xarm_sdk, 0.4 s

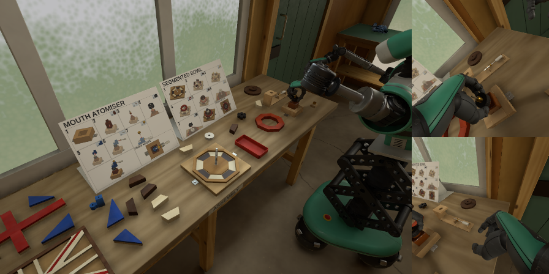R 573 -187 129, -10 64 -76, 99 15 0, 16, tips 15 26 125, 15 69 126, 6 44 74, -10 40 66, -21 39 60. L 510 60 92, 0 1 -100, -100 7 0, 29, tips 16 -25 124, 24 -69 125, 6 -69 125, -10 -40 63, -21 -39 57. Base. Camera -19 1269 789, 56 -54 -63, -69 -73 1
right.set_servo_cartesian([572.7, -187.2, 128.6, 179.9, -40.3, 98.6])
right.set_gripper_position(138)
right.move_thumb(15.3, 25.6, 124.5)
right.move_index(15.3, 68.6, 125.6)
right.move_middle(6.3, 43.8, 74.0)
right.move_ring(-9.7, 40.1, 66.2)
right.move_little(-21.2, 39.5, 59.6)
left.set_servo_cartesian([509.5, 60.3, 91.9, 179.8, 0.6, -93.7])
left.set_gripper_position(254)
left.move_thumb(15.9, -25.0, 123.9)
left.move_index(24.2, -68.7, 125.3)
left.move_middle(6.3, -68.8, 124.8)
left.move_ring(-9.9, -40.1, 63.3)
left.move_little(-21.1, -39.5, 56.8)
base.move(0.0, 0.0, 0.0)

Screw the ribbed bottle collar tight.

right.set_servo_cartesian([572.6, -187.6, 128.4, 180.0, -40.3, 98.6])
right.set_gripper_position(137)
right.move_thumb(15.5, 25.5, 124.5)
right.move_index(15.2, 68.3, 125.5)
right.move_middle(6.2, 43.1, 73.7)
right.move_ring(-9.7, 40.0, 66.2)
right.move_little(-21.0, 39.7, 59.6)
left.set_servo_cartesian([509.9, 60.8, 91.9, 180.1, 0.4, -135.8])
left.set_gripper_position(119)
left.move_thumb(16.7, -46.8, 117.9)
left.move_index(22.2, -56.8, 122.4)
left.move_middle(5.3, -57.0, 121.0)
left.move_ring(-9.8, -40.0, 58.6)
left.move_little(-21.0, -39.5, 54.4)
base.move(0.0, -0.1, 0.0)
